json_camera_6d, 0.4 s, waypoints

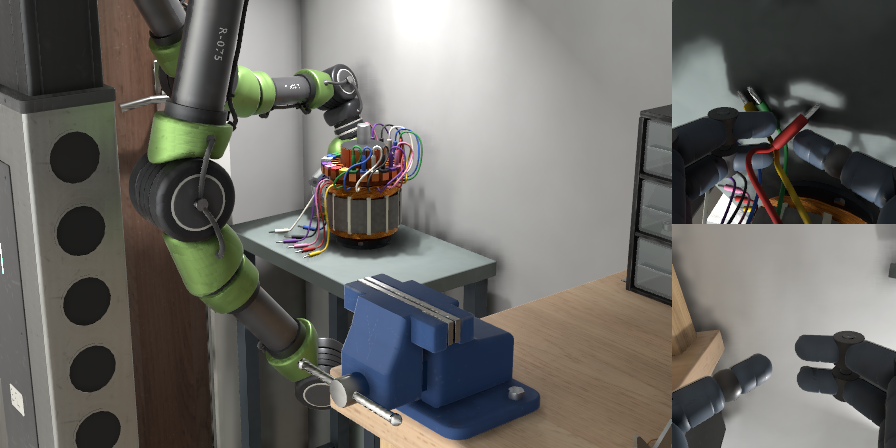R 198 173 1597, 77 -21 60, -64 -24 73, 14, tips 0 -16 130, 12 15 131, -12 15 131. L -4 -24 2129, -29 96 3, 95 28 12, 11, tips 0 14 130, 12 -13 130, -12 -13 130. Base. Camera 672, -1 -95 -32
{"right": {"position": [0.198, 0.173, 1.597], "rotation": [0.004, 0.947, 0.320, -0.638, -0.244, 0.731], "gripper": 0.014, "thumb": [0.000, -0.016, 0.130], "index": [0.012, 0.015, 0.131], "middle": [-0.012, 0.015, 0.131]}, "left": {"position": [-0.004, -0.024, 2.129], "rotation": [-0.108, -0.067, 0.992, 0.952, 0.281, 0.122], "gripper": 0.011, "thumb": [0.000, 0.014, 0.130], "index": [0.012, -0.013, 0.130], "middle": [-0.012, -0.013, 0.130]}, "base": [0.000, 0.000, 0.000]}

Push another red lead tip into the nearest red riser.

{"right": {"position": [0.198, 0.173, 1.597], "rotation": [0.004, 0.947, 0.320, -0.638, -0.244, 0.731], "gripper": 0.014, "thumb": [0.000, -0.016, 0.130], "index": [0.012, 0.015, 0.131], "middle": [-0.012, 0.015, 0.131]}, "left": {"position": [-0.003, -0.024, 2.129], "rotation": [-0.109, -0.067, 0.992, 0.952, 0.280, 0.123], "gripper": 0.006, "thumb": [0.000, 0.012, 0.129], "index": [0.012, -0.011, 0.130], "middle": [-0.012, -0.012, 0.130]}, "base": [0.000, 0.000, 0.000]}
